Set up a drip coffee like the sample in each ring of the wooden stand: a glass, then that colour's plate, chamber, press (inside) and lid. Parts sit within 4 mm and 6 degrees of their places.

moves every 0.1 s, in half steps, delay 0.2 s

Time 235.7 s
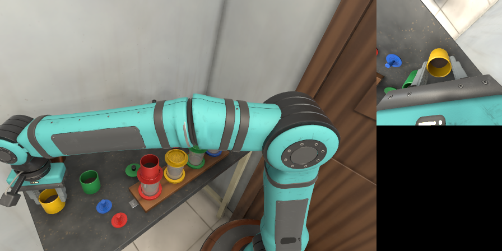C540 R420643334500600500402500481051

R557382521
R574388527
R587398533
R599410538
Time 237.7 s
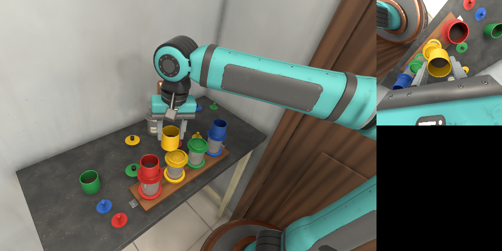C540 R501605366500600500402500481051

R510528502
hold
hold
hold
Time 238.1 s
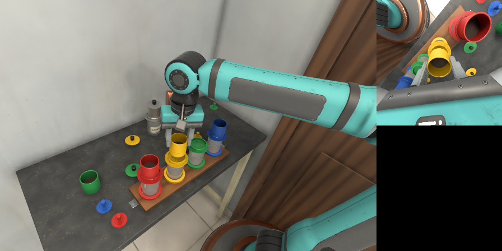C540 R505612367500600500402500481051

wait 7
R500510498
R500520498
R500528498
R500526498
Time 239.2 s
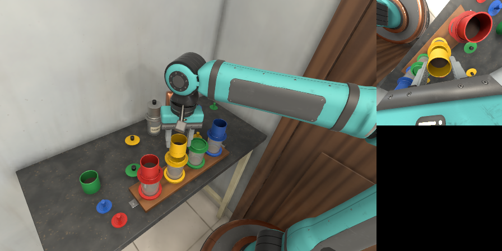C540 R505613367500600500402500481051

R500522498
R500518498
R502514498
R502510498
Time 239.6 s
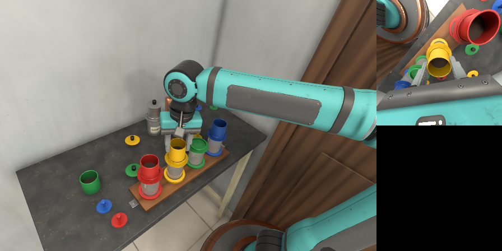C540 R505618367500600500402500481051

hold
hold
hold
R502498500500500500516
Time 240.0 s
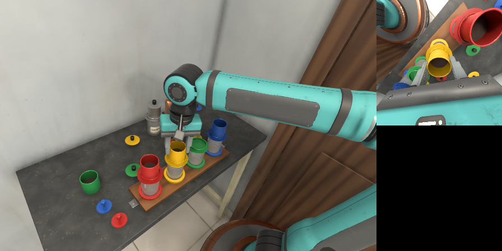C540 R505620367500600500402500481051

hold
hold
R500498498
R500494498
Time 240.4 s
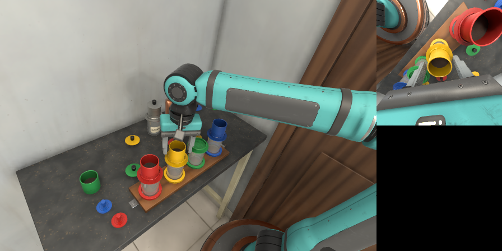C540 R505620367500600500402500481067

R500476498
R500454498
R496428497
R489414496
R469418492
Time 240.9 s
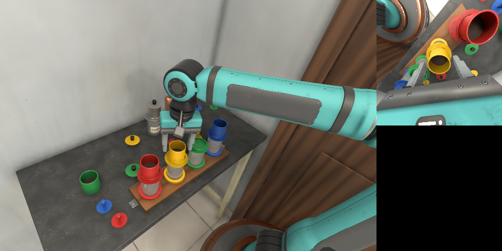C540 R505615367500600500402500481067

R448436486
R423466479
R401494475
R388522470
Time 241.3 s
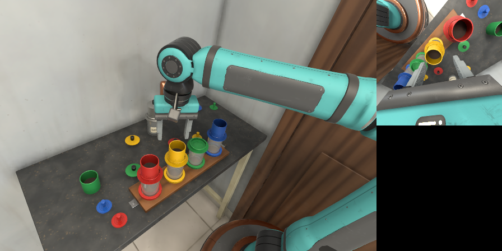C540 R499603366500600500402500481067

R380540468
R380550468
R380556468
R381558471
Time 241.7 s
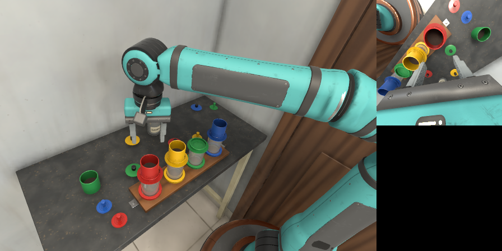C540 R481607362501600500402501481067

R381560471
R381560471
R383560471
R391566473
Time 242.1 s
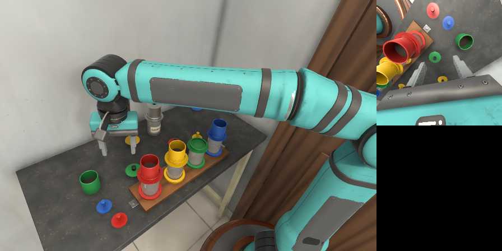C540 R463615357501600500402501481067

R405570475
R434568483
R462558488
R485536495
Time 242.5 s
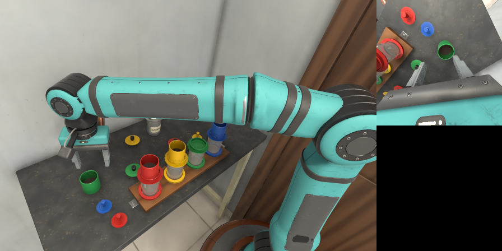C540 R443628353501600500402501481067

R496518497
hold
hold
hold
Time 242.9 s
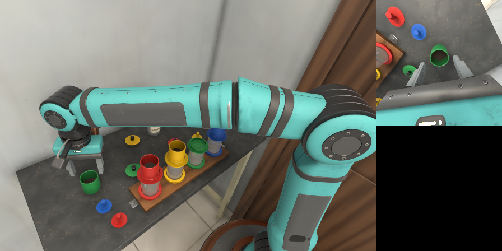C540 R440634352500600500402500481067

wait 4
R504496501
hold
hold
hold
R502518498
R502538498
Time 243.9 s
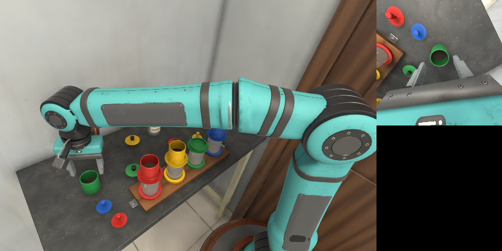C540 R440634352500600500402500481067

R502552498
R502550498
R502538498
R502526500
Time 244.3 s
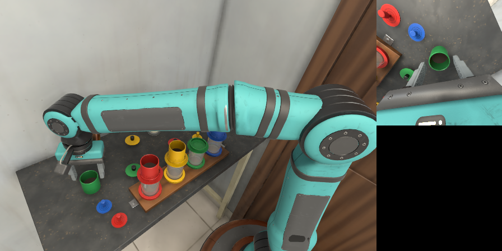C540 R440641352500600500402500481067

R502514500
hold
hold
hold
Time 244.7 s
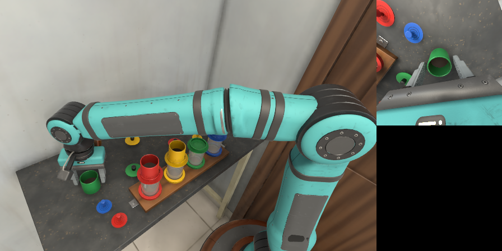C540 R440645352500600500402500481067

R502498498500500500460
R502498498500500500460
R502498498500500500460
R502498500500500500490
R504494501500500502490
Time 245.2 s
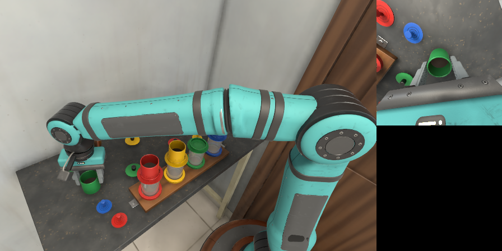C540 R440646352500600500402500481051

R506472501500500502490
R512446502
R535416511
R559400520
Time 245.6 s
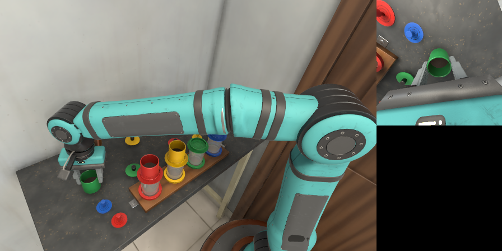C540 R440644352500600500402500481050

R584396531
R599398536
R606404539
R610408542
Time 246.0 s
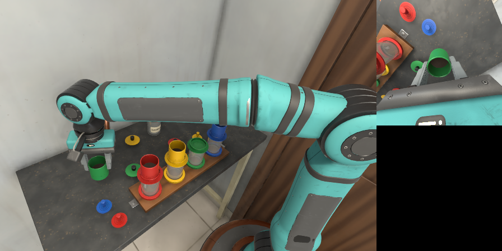C540 R449629355499600500402499481050

R614412543
R616416543
R622422544
R624430545
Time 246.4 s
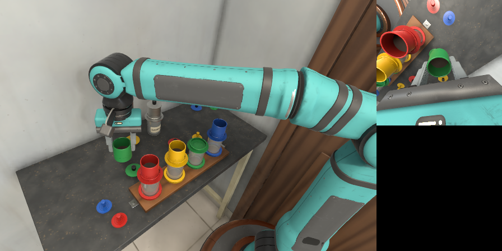C540 R467614362499600500402499481050

R627440547
R631450548
R635460551
R637472551502500498500
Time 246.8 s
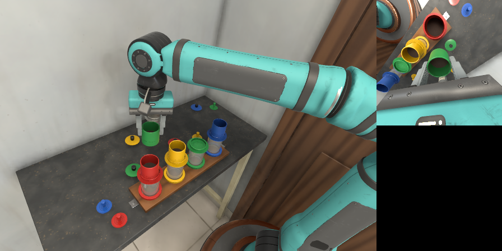C540 R484604369499600499402499481050

R637490551
R631508548
R614536541
R592558532
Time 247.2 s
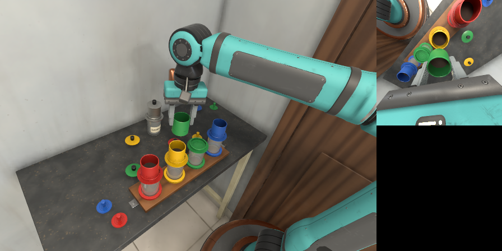C540 R508599378499600500402499481050

R559568522
R532564512
R513544505
hold
